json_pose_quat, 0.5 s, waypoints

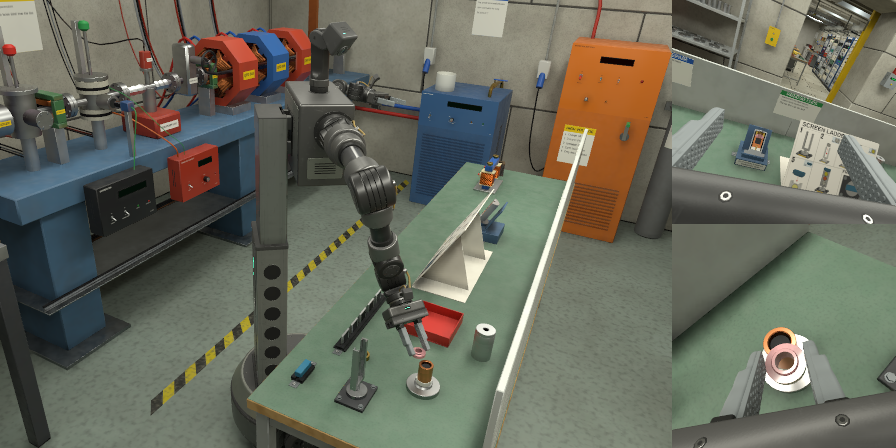R 203 -723 108, 21 -74 -64, -96 -27 0, 37. L 473 415 484, 72 -69 -7, -68 -72 14, 110. Base. Camera -287 -1776 1009, 21 88 -44, 98 -21 5
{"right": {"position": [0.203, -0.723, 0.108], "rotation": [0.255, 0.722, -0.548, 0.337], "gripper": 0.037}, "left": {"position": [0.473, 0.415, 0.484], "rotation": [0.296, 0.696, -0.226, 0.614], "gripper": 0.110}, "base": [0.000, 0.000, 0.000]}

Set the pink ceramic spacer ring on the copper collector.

{"right": {"position": [0.208, -0.734, 0.108], "rotation": [0.256, 0.722, -0.547, 0.337], "gripper": 0.027}, "left": {"position": [0.473, 0.416, 0.484]}}
